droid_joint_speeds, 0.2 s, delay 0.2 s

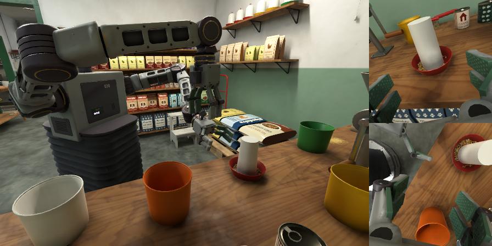R joints 117 19 -105 63 -66 96 -19, 672 -100 225, 1 0 -100, 87 -49 1, 80. L joints 107 34 -125 104 -4 -29 -65, 717 10 72, 79 -52 -31, -55 -83 0, 112. Torso joints 259. Camera 814 -614 369, -36 87 -33, 93 38 -2

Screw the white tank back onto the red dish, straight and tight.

done
